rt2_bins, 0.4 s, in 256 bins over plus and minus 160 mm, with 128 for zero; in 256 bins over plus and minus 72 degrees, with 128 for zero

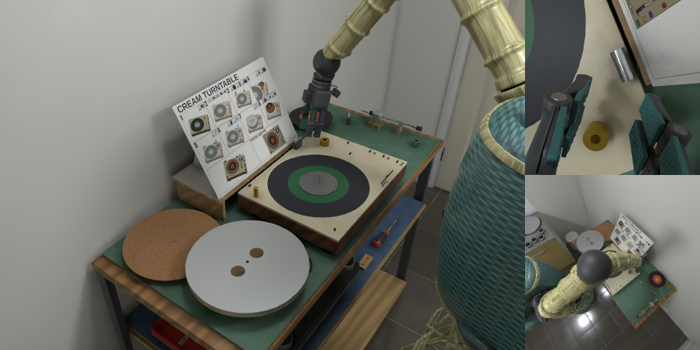R 747 -282 167, 8 21 -98, 76 -64 -8, 50. Base. Camera 19 947 1042, 48 -64 -60, -80 -60 -1

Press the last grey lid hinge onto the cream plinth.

0 135 46 119 123 133 116 142 128 128 128
